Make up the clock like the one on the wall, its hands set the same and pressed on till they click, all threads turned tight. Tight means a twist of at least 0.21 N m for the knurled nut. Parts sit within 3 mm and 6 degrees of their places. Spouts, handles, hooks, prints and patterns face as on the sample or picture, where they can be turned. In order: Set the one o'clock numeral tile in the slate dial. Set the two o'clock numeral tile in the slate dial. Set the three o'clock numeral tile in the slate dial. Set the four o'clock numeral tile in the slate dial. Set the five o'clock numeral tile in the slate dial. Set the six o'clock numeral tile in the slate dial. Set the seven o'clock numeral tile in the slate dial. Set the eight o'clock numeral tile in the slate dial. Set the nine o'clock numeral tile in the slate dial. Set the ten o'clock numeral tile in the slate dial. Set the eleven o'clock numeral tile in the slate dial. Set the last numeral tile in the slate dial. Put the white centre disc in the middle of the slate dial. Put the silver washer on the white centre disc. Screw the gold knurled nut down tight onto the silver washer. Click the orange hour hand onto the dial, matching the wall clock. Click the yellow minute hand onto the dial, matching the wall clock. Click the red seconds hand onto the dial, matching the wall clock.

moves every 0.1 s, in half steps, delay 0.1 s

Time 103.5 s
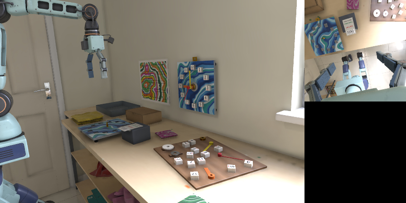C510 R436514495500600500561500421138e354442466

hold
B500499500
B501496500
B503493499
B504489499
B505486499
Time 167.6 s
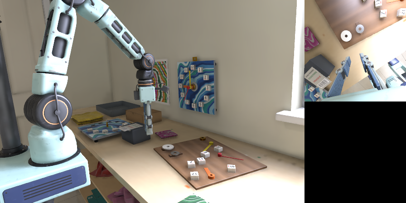C510 R494570468500600501515501401036e441445425

R594502417498516499500
R594506417498514499500
R591514420498514499500
R580528431498510499500
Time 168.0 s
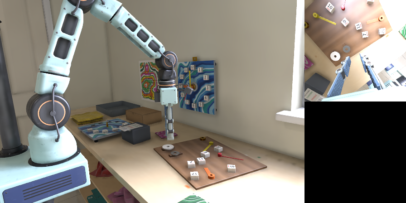C510 R515570450499600500504500400036e450448425

R563540445498506499500
R542548462500504497500
R522546479
R508536494
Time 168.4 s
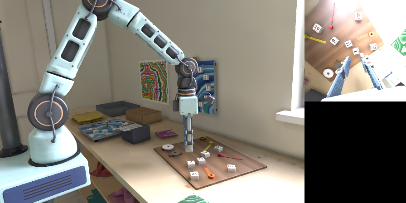C510 R529578437499600500498500400036e463453425

R503524500
R500510500
R497502500500502500500
R499500502
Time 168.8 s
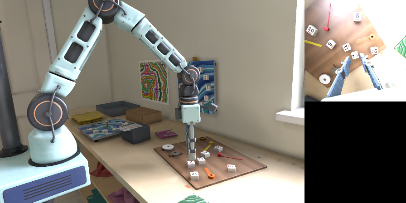C510 R530584436500600500498500400036e466455426

hold
R500502500
R500510500
R500522500
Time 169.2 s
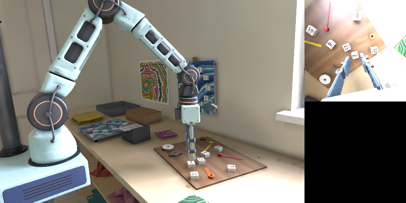C510 R530584437500600500497500400036e466456426

R500528500
R500526500
R500520500
R502514501
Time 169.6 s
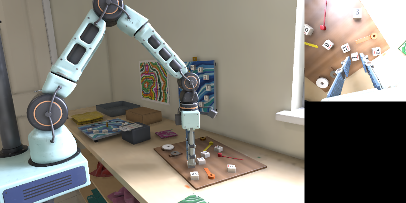C510 R530590437500600500497500400036e469458427

R500508500
R500504500500500500463
hold
hold
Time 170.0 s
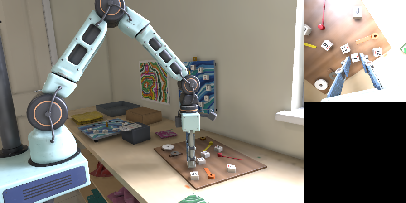C510 R530591437500600500497500400034e470459428

hold
hold
hold
hold
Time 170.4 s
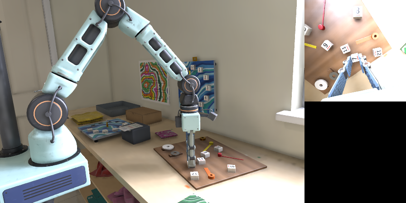C510 R530591437500600500497500400024e470459428

hold
R500496500
R500478500
R499454502
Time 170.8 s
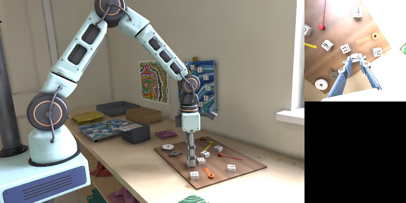C510 R530590437500600500497500400024e470458428

R491430508500502500500
R479416519500504500500
R455420543500508500500
R431436565499512502500
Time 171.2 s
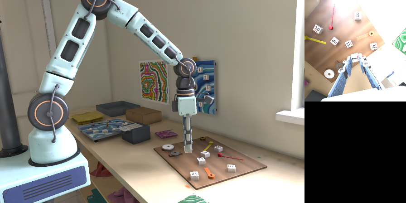C510 R527575440501600500495501400024e461452425

R416462581499516502500
R409482589499518502500
R405496591502520501500
R405500591502520501500
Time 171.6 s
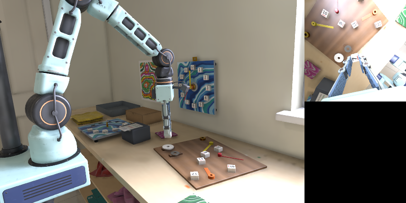C510 R508567457501600499482500402024e446446425

R407500589502520501500
R405500591502520501500
R407500589502520501500
R405500591502520501500
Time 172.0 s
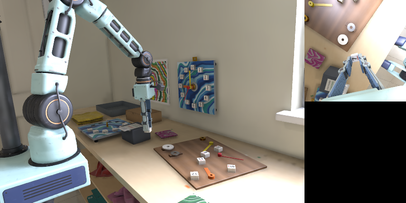C510 R487567477501600500468500405024e438445427

R405500591502520501500
R407500589502518501500
R407500589502518501500
R405502591502520501500
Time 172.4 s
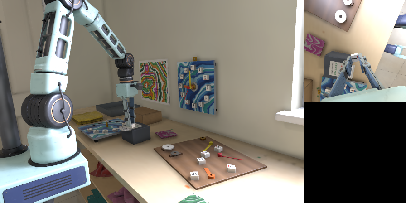C510 R467567496501600500455500411024e433446433

R405502591502520501500
R407500589502520501500
R407500589502520501500
R407500589502520501500
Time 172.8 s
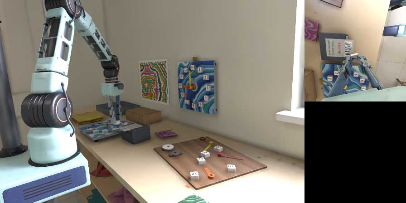C510 R446567516501600499442500419024e429449443

R405500591502520501500
R407500589502520501500
R407502589502518501500
R405502591503518500500
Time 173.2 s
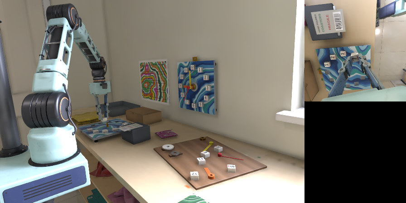C510 R425567535500600499430500428024e422456456

R407508589503518500500
R409516586502518501500
R422530573502514501500
R438542560503510500500
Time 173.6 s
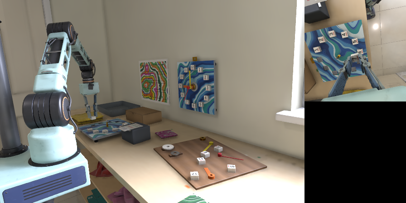C510 R405570554500600499421500438024e413468470

R460550540
R479552522502502501500
R494540508
R500524503
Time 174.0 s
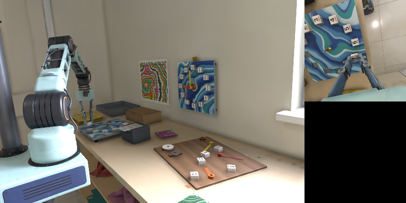C510 R397580561500600499419500441024e407480479

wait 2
R500500500
hold
R500502500
R500508500
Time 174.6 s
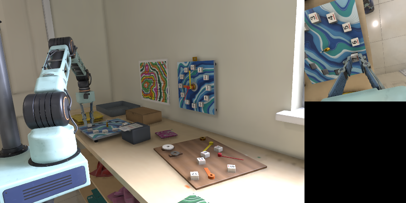C510 R397582561500600500419500441024e407481480

R500514500500502500500
R500514500
R500510500
R500508500
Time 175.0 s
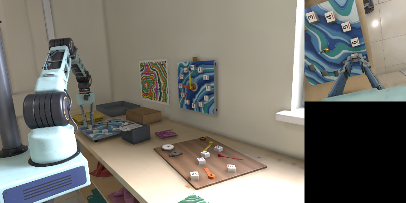C510 R397585561500600500419500442024e407482481

R500510500
R500516500
R500524500
R500528500
